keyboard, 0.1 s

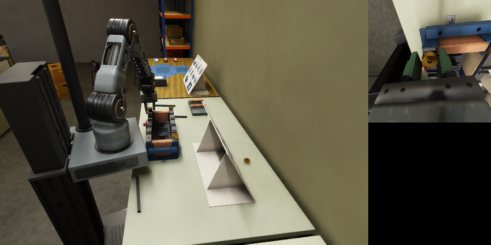R -202 543 1085, 0 100 0, 98 -1 21, 37. Base. Camera 682, 1 51 86, 100 -2 0

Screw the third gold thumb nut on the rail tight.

> w1 q12
